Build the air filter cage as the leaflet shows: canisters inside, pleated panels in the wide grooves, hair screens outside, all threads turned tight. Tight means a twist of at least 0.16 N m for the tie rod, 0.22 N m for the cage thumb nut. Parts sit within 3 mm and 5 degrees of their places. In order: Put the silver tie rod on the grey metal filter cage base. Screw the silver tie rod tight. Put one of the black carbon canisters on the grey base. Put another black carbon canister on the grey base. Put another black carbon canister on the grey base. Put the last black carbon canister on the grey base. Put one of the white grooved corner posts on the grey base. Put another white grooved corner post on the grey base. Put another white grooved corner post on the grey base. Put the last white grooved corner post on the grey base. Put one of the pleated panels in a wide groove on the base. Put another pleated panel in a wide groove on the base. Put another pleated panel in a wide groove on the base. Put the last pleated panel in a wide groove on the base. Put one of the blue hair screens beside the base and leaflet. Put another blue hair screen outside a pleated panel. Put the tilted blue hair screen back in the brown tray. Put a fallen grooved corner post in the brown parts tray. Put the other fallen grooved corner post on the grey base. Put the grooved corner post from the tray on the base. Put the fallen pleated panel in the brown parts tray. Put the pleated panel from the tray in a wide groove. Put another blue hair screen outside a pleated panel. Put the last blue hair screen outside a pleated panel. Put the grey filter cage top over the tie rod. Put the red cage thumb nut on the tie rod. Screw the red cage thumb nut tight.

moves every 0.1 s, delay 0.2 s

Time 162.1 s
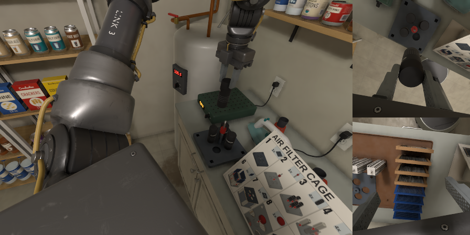C543 R617589193500600500441500581110e615513132 L545577374500600500551500414038e485499360 E554543

L503512499500501500500
L507526497
L511541495500502500500
L514547495500503499500
L511542496
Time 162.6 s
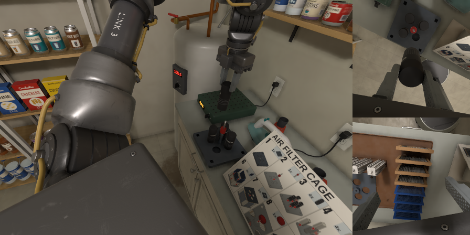C543 R617589193500600500441500581110e615513132 L547584374499600500551501414038e488504363 E554543

L507529497500502499500
L503514498
L501504498
hold
hold
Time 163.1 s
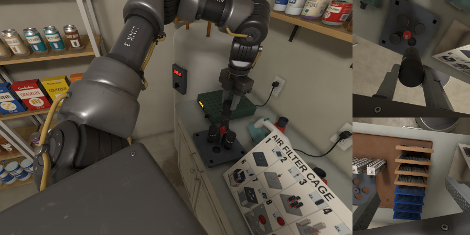C543 R617589193500600500441500581110e615513132 L551599372500600500547500412038e492511366 E554543

L500500500
L500507500
L500518500
L500533500499500501500e505523509
L500547500e507533512
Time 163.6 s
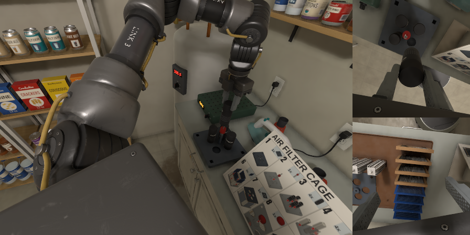C543 R617589193500600500441500581110e615513132 L551601372500600500547500412038e492513367 E554543

L500558500e507543514
L500563501e507548513
L499561501e508544509
L500556500e509537505
L500545499e508527502
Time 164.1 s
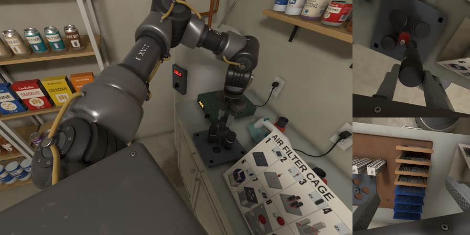C543 R617589193500600500441500581110e615513132 L551628372499600499547500412038e497534372 E554543

L500531499
L500517500
L500506500
hold
L499500500
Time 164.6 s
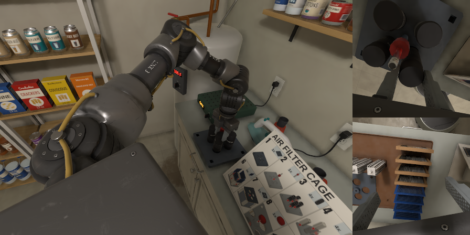C543 R617589193500600500441500581110e614513132 L551645372499600500547500412038e499543373 E554543

hold
hold
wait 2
L501499499
L501501499
L500503499
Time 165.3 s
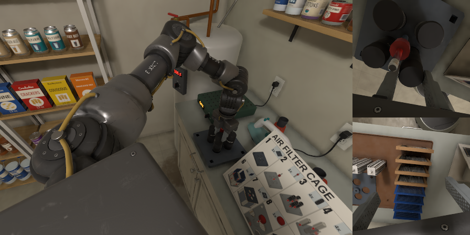C543 R617589193500600500441500581110e615513132 L551645372499600500547500412038e500543373 E554543

L500505500
L500504500
L500504500
L500505500
L500505500
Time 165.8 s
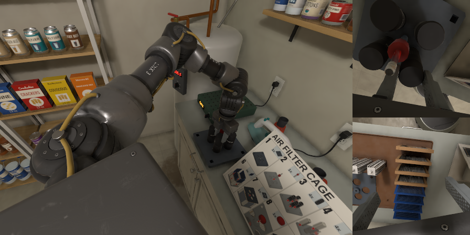C543 R617589193500600500441500581110e615513132 L551647372499600500547500412038e500544373 E554543

L500505500
L500504500e499506501
hold
hold
hold
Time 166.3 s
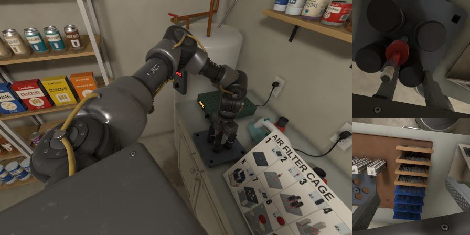C543 R617589193500600500441500581110e615513132 L551649372499600500547500412038e500546373 E554543

L500501500500500500518
hold
hold
hold
hold
hold
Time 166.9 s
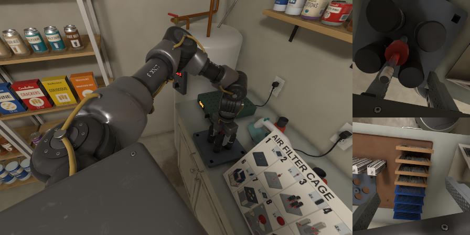C543 R617589193500600500441500581110e615513132 L551650372499600500547500412056e500547373 E554543

L499494500
L500483500
L500467500
L500452499
L502442498500497500494
L505439496500491500500
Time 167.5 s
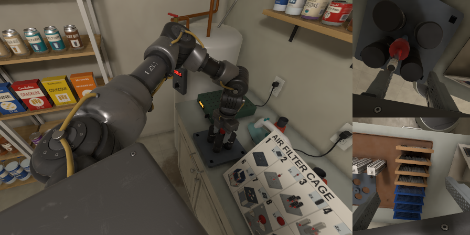C543 R617589193500600500441500581110e615513132 L551641372500600500547500412056e497539373 E554543

L512439493499485500500
L520443488499481500500e512466486
L531452482500479501500e526464478
L540462475500478501500e537470473
L548473471500477501500e544477468
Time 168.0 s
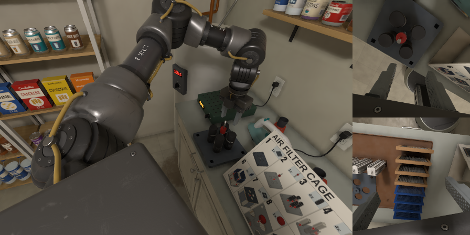C543 R617589193500600500441500581110e615513132 L558611368501600499566499424050e500522367 E554543

L551484469500477500500e547488467
L553492468500478500500e549498466
L554498467500478500500
L552500469500478499500e548507461
L550501470501478499500e545507456
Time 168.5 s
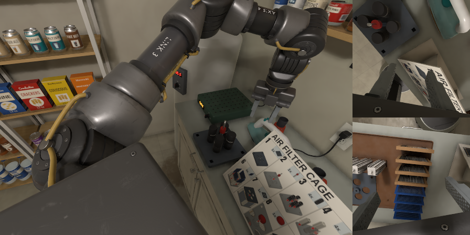C543 R617589193500600500441500581110e615513132 L582601353500600499590500456050e525517351 E554543

L542499474501481499500e539508459
L531499480500485500500e529510467
L517500489500490500500
L506501497
hold
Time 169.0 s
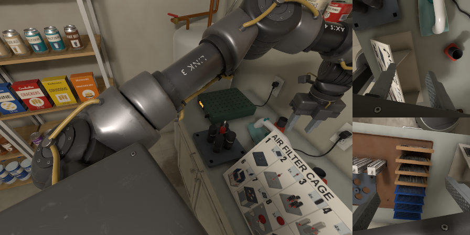C543 R617589193500600500441500581110e614513133 L603600340500600500599500488050e542521333 E554543

L499500501
hold
hold
B500500496
B500500489
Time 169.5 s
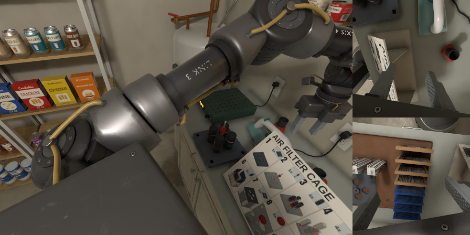C543 R617589193500600500441500581110e615513132 L604601339500600500599500490050e543522332 E554543

B500500479
B500500471
R500500498 L501499498 B500500463
B500500455
R500500498 B500500449
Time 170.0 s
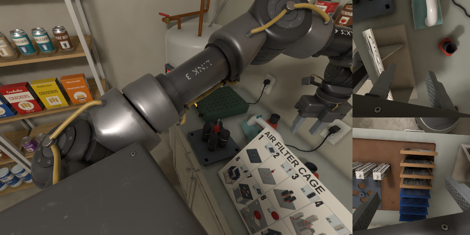C543 R617589193500600500441500581110e613513130 L604601339500600500599500490050e544521330 E554543

L500500499 B500500443
R499500499 B500500437
L500500499 B500500432
B500500427
B500500423
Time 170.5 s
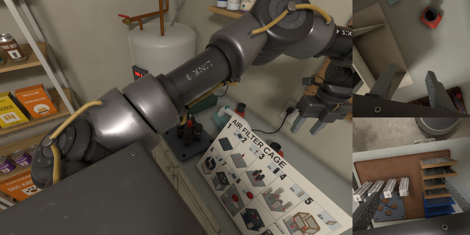C543 R617589192500600500441500581110e612513128 L605601339500600500599500490050e546522330 E554543

B500500421
B500500419
B500500418
L499499500 B500500418
B500500418
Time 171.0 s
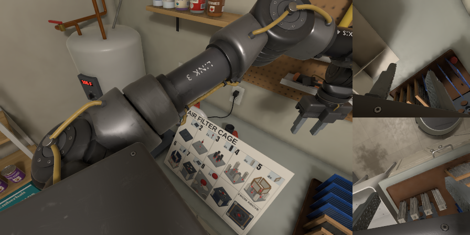C543 R617589192500600500441500581110e611513128 L605601339500600500599500490050e546522329 E554543

B500500420
B500500423
B500500426
B500500429
B500500434
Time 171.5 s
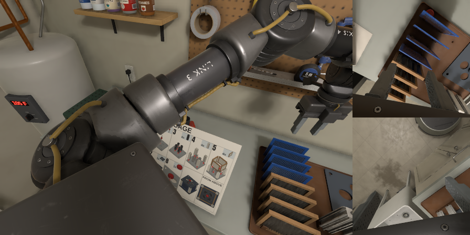C543 R617589192500600500441500581110e612513128 L605601339500600500599500490050e546522330 E554543

L499500501 B500500441
B500500448
B500500454
B500500461
B500500468
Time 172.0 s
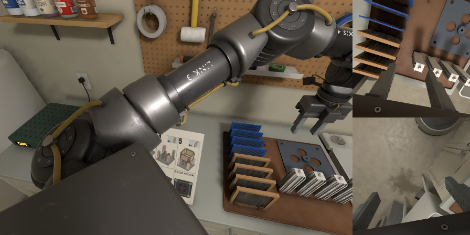C543 R617589192500600500441500581110e613513130 L605601339500600500599500490050e544522331 E554543

L499500501 B500500477
R500499501 L498500501 B500500486
R500499503 L498500502
hold
R499500502
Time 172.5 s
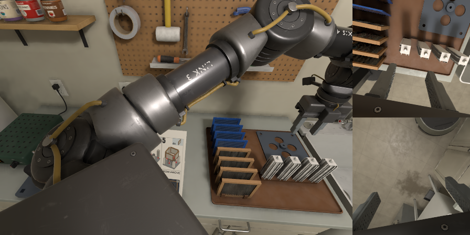C543 R617589193500600500441500581110e614513132 L604601339500600500599500490050e542522332 E554543

hold
hold
hold
L497512501
L493527503500499500500
